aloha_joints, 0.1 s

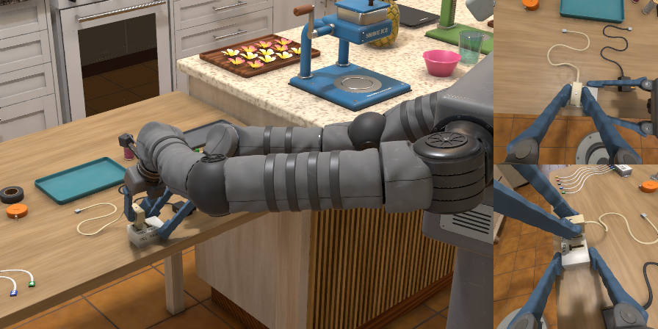R joints 56 -8 -28 31 -134 64 -81, 736 119 28, 29 73 -63, 93 -37 0, 54. L joints 82 30 -96 69 -121 58 -172, 754 164 79, 47 -18 -86, -37 -93 0, 18. Camera -321 1358 1009, 49 -74 -46, -84 -55 0
[1.428, 0.516, -1.679, 1.203, -2.107, 1.014, -2.998, 0.15, 0.984, -0.147, -0.496, 0.533, -2.337, 1.114, -1.409, 0.43]

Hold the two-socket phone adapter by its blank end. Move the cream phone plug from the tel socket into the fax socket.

[1.436, 0.508, -1.684, 1.227, -2.121, 1.027, -2.968, 0.00, 0.981, -0.153, -0.501, 0.511, -2.346, 1.102, -1.404, 0.36]
